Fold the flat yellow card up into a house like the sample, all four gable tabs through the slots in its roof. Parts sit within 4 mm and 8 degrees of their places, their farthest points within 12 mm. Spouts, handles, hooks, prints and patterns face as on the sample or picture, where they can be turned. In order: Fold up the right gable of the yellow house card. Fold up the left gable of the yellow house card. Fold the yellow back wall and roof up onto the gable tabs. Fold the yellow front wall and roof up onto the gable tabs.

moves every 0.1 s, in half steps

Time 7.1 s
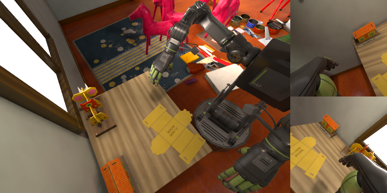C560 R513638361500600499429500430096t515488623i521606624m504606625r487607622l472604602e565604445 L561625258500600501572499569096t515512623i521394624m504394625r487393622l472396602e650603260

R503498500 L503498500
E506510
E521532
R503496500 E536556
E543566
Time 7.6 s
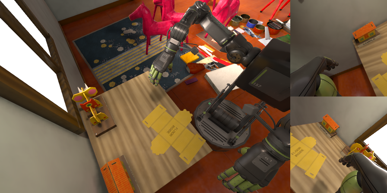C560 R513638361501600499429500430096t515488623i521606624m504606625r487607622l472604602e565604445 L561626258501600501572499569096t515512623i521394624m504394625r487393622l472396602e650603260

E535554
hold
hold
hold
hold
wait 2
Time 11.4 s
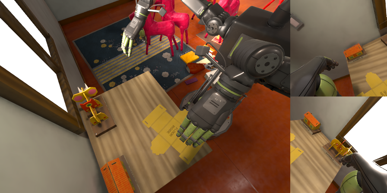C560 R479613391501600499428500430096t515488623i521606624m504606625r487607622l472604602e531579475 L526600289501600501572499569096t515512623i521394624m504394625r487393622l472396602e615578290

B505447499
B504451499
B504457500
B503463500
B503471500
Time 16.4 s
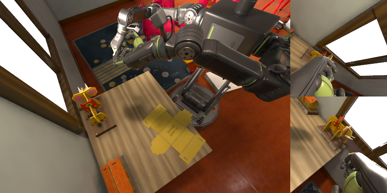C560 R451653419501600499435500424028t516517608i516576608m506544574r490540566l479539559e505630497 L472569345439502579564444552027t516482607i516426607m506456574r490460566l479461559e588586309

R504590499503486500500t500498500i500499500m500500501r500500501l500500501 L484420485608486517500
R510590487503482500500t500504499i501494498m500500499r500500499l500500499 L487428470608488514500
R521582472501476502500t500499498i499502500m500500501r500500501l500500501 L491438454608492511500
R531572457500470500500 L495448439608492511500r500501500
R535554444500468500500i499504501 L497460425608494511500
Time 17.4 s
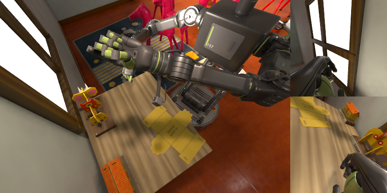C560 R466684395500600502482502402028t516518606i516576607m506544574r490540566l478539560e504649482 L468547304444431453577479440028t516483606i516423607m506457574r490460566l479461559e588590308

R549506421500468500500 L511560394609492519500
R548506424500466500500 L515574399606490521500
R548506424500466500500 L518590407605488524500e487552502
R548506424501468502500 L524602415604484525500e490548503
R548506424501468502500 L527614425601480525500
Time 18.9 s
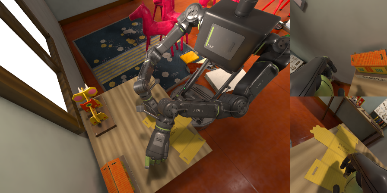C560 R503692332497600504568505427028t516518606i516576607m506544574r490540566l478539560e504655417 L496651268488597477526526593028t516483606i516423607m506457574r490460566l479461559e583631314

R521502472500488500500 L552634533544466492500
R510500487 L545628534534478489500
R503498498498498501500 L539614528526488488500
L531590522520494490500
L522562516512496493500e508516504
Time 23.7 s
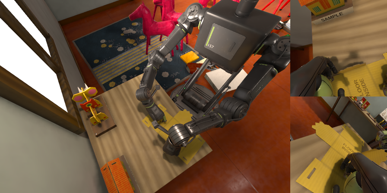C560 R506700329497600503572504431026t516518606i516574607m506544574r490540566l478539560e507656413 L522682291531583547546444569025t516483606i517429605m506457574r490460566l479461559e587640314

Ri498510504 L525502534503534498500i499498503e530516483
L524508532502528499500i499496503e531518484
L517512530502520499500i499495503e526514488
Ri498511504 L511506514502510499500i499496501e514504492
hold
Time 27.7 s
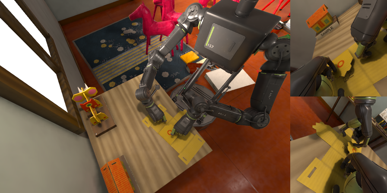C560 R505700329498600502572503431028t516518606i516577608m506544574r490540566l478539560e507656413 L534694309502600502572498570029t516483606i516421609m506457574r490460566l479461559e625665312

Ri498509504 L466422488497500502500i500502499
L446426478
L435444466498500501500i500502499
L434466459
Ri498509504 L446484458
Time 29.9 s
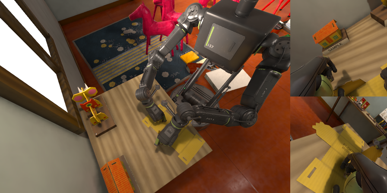C560 R505700329498600502572503431028t516518606i516577608m506544574r490540566l478539560e507656413 L511680292500600500571500570028t516483606i516423608m506457574r490460566l479461559e603652310

hold
hold
hold
L502498499
L499498498
L499498498
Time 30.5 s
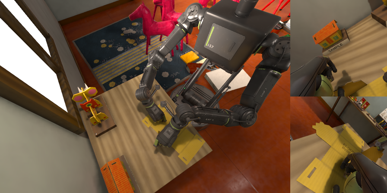C560 R505700329498600502572503431028t516518606i516576608m506544574r490540566l478539560e507656413 L510680291500600500571500570028t516483606i516423608m506457574r490460566l479461559e602652310

hold
hold
L514482512498504501500e514496489
L530466527498512501500
L551464542498520504500
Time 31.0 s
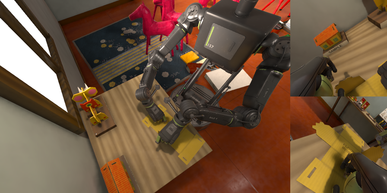C560 R505700329498600502572503431028t516518606i516577608m506544574r490540566l478539560e507656413 L514676295498600499575502566028t516483606i516423608m506457574r490460566l479461559e605651308

L567476553498528507500
L577492557498532507500
Ri498508503 L580508560498534507500
L579526559498534507500
L576540558498534507500
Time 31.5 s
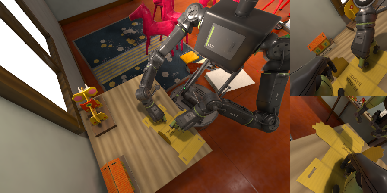C560 R505700329498600502572503431028t516518606i516577607m506544574r490540566l478539560e507656413 L534677311491600497591510540028t516483606i516423608m506457574r490460566l479461559e628658305

L575548557498534507500e605510504
L572550556498532507500e602500506
L564552549496530505500
L556554541496528505500
L539548528498522504500
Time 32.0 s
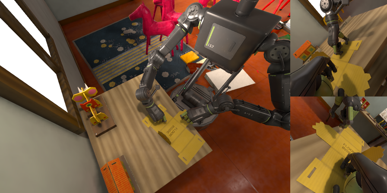C560 R505700329498600502572503431028t516518606i516576607m506544574r490540566l478539560e507656413 L552692324484599498598516513028t516483606i516423608m506457574r490460566l479461559e655659308

L522538516500514503500
L509520506501508502500
Ri498508504
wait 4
L498500501
hold
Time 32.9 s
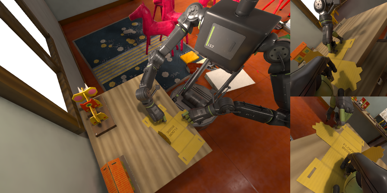C560 R506700329498600502572503431028t516518606i516576607m506544574r490540566l478539560e507656413 L553695325482598499598518508028t516483606i516423608m506457574r490460566l479461559e659658309

L498498501
hold
hold
L499510498
L499522496
L500524497499500498500
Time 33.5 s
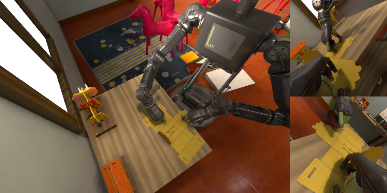C560 R506700329498600502572503431028t516518606i516576607m506544574r490540566l478539560e507656413 L553698325483598499598517508028t516483606i516423608m506457574r490460566l479461559e660659309

L500520500
L500518500
L500514500
hold
hold
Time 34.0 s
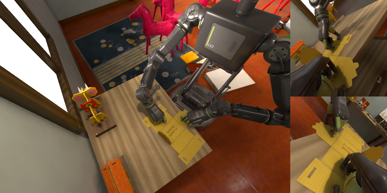C560 R506700329498600502572503431028t516518606i516576607m506544574r490540566l478539560e507656413 L553702324483599498598517508028t516483606i516423608m506457574r490460566l479461559e660660311

hold
L493502500
L487502500
L489494498501500502500
L493482500501500504500
L493466498498498511500t500499500
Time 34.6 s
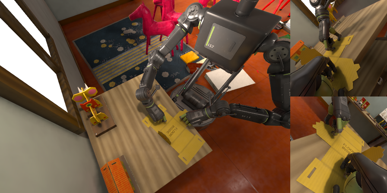C560 R506700329497600502572503431027t516518606i516576608m506544574r490540566l478539560e507656413 L551701324482598499598518508029t516484607i516423608m506457574r490460566l479461559e658660310

L492456496497494520500
L490456490497484522500
L488460487497476522500
L485462484496472521500t499498499
L484466482494470519500t500498499
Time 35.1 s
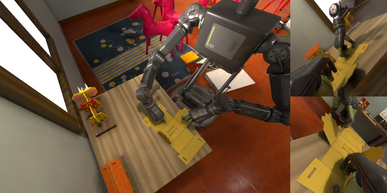C560 R506700329497600502572503431027t516518606i516576608m506544574r490540566l478539560e507656413 L549690321465593491590536523028t516483607i516423608m506457574r490460566l479461559e662664316

L483470480493468520500t500498499
L483474478493468520500
L481478474492468516500
L478482471492466513500
Ri498508503 L474488469494466509500
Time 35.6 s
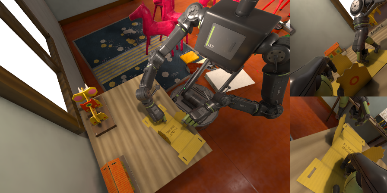C560 R505700329498600502572503431028t516518606i516576608m506544574r490540566l478539560e507656413 L543683314456586473573552545026t516481606i516423608m506457574r490460566l479461559e656676330

L473494470497466502500t500501500e439532538
L474498475498470501500e440522527
L477504480500478500500t501501501e452516523
L488504487500488500500e474508515
hold
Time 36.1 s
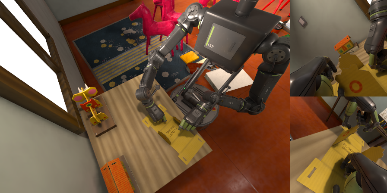C560 R505700329498600502572503431028t516518606i516577608m506544574r490540566l478539560e507656413 L537683307462585463560553560027t516482607i516423608m506457574r490460566l479461559e643682337

hold
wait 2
Lt499501500
hold
L502500499
hold
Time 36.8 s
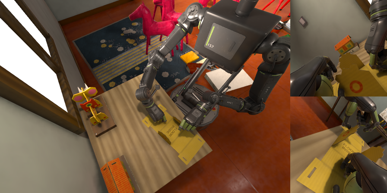C560 R505700329498600502572503431028t516518606i516577608m506544574r490540566l478539560e507656413 L538683307462585463560553560028t516483607i516423608m506457574r490460566l479461559e643682337

Lt500500499
Lt500499499
L497502500
Ri499507503 L482508489
L463516478
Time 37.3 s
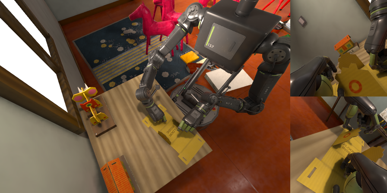C560 R505700329497600502572503431028t516518606i516577607m506544574r490540566l478539560e507656413 L535685305462585463560553560027t516482606i516423608m506457574r490460566l479461559e642682337

L455530473
L456542475
L468542481t500501500
L482534486
L494520492
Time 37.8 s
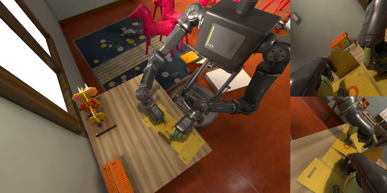C560 R505700329498600502572503431028t516518606i516577607m506544574r490540566l478539560e507656413 L526694300462585463560553560028t516483606i516423608m506457574r490460566l479461559e635682337

hold
Ri498506503
hold
hold
hold
Ri498506504
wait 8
L502502499499500498500
L498498497505500494500
L494492492512500489500
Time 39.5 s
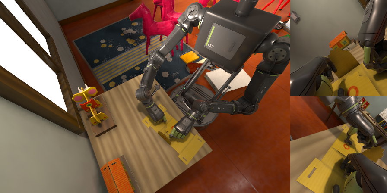C560 R506700329498600502572503431028t516518606i516576608m506544574r490540566l478539560e507656413 L526695300464586464561550561028t516483606i516423608m506457574r490460566l479461559e634682337

L494478492517498482500e466482465
L495464496522498479500
Ri498507503 L499456508525500476500
L502454523526500475500
L510456533525500474500
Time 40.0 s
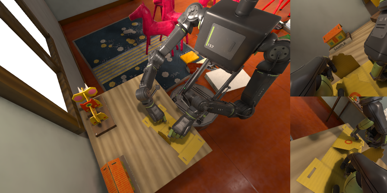C560 R506700329498600502572503431027t516518606i516576608m506544574r490540566l478539560e507656413 L526687301481596481568527568028t516483606i516423608m506457574r490460566l479461559e621676329

L516462541524500475500e455474476
L525474546522500479500e475476474
L535486546517500482500e490488487
L538492544510500490500
L537494540
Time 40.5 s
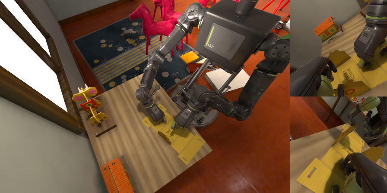C560 R506700329498600502572503431027t516518606i516576607m506544574r490540566l478539560e507656413 L534680314500600500571500570028t516483606i516423608m506457574r490460566l479461559e616673326

L524496522
hold
L500500500
hold
L501498502
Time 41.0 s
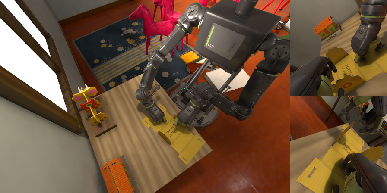C560 R506700329498600502572503431028t516518606i516576607m506544574r490540566l478539560e507656413 L537680317500600500571500570028t516483606i516423608m506457574r490460566l479461559e617674326

L510498510
L517498520
L521500522
L520500520
L516498515
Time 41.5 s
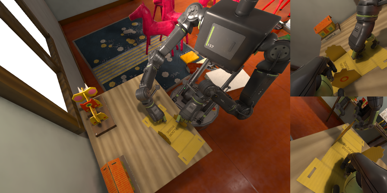C560 R506700329498600502572503431028t516518606i516576607m506544574r490540566l478539560e507656413 L541680322500600500571500570028t516483606i516423608m506457574r490460566l479461559e620676328

L510498510
L505500506
hold
hold
L502498499
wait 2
L501498502
hold
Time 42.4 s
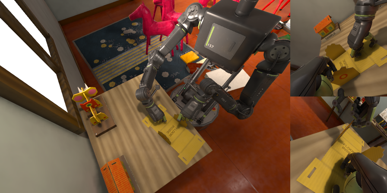C560 R506700329498600502572503431028t516518606i516576607m506544574r490540566l478539560e507656413 L542680323500600500571500570028t516483606i516423608m506457574r490460566l479461559e620676329

hold
Ri499507503
hold
L503496498500502500500
L510480487500508500500
L517464472500514503500
L523466458500524503500
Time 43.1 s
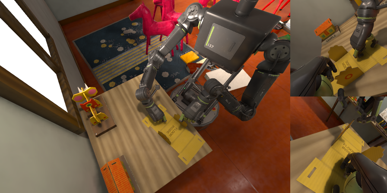C560 R505700329498600502572503431028t516518606i516577607m506544574r490540566l478539560e507656413 L545675319499600500576501565028t516483606i516423608m506457574r490460566l479461559e622675326

L526478448500530503500
R502504503 L527488445500534503500
R504496502 L525498444498534501500
R504488499i498506503 L524506442497534502500
R508484497i499504502 L523512440500534503500
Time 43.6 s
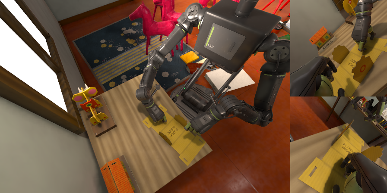C560 R506699329497600503572504431031t516518606i515582610m506544574r490540566l478539560e507656413 L551674303497600499593503537028t516483606i516423608m506457574r490460566l479461559e636670316

R519484488501502502500i500499500 L518522437500534503500
R528488481i501495498 L514532432500534503500
R535492476500502500500i501494497 L512544426498534504500
R536496475 L510552423498534504500
R536502478500502500500 L507556432500532503500
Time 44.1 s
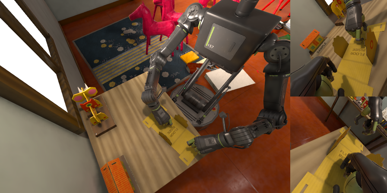C560 R514697323497600504571505430028t516518606i516577608m506544574r490540566l478539560e509656409 L554686283494600501600506506028t516483606i516423608m506457574r490460566l479461559e645665311

R528506481 L502554446498528501500
R519512488497502500500 L500548467497522502500
R506516498 L499536486497516502500
R502516503 L499518496
R501512502500500500500
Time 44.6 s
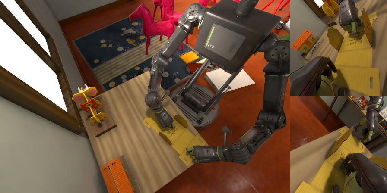C560 R518700320497600503570504429027t516518606i516576606m506544574r490540566l478539560e512657407 L554696276492600501599508491028t516483606i516423608m506457574r490460566l479461559e643664310

L500498503
hold
Ri499502502
Ri499502503
hold
Ri499503503
L500496503
Ri499504503
L500496503
hold
Ri499505504
hold
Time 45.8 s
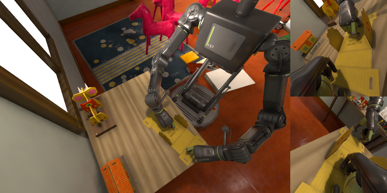C560 R518700320498600503570503429027t516518606i516575607m506544574r490540566l478539560e512657407 L554696277492600501599508491028t516483606i516423608m506457574r490460566l479461559e643664310

Ri499506504 L500504500
L502514499
R499510506 L503522498
Ri499506503 L503522498
Ri498507503 L500520500
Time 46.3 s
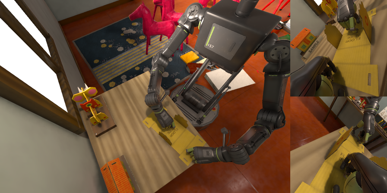C560 R518700320498600502570503429027t516518606i516575607m506544574r490540566l478539560e512657407 L555700276492600500599508491028t516483606i516423608m506457574r490460566l479461559e643665311

L500516503
L500510503
hold
Ri499507503 L498504501502500499500
hold
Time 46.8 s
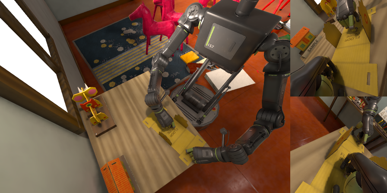C560 R518700320498600502570503429027t516518606i516576607m506544574r490540566l478539560e512657407 L555702276493600501599507491028t516483606i516423608m506457574r490460566l479461559e643665311

L500504503
L498504504
L494504509
L491504512
L491504512t501500500
Ri498508503 L493500510495500496500
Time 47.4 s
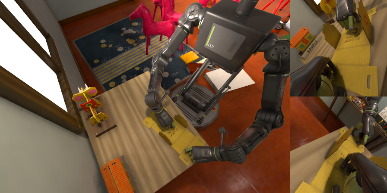C560 R518700320498600502570503429027t516518606i516576607m506544574r490540566l478539560e512657407 L554702277493600501599507491028t515482606i516423608m506457574r490460566l479461559e642665312

L494496509486500488500
Ri498508504 L493492508482500483500
L494486509481500482500
L494480509t502499500i500500501
L494476509504500502500
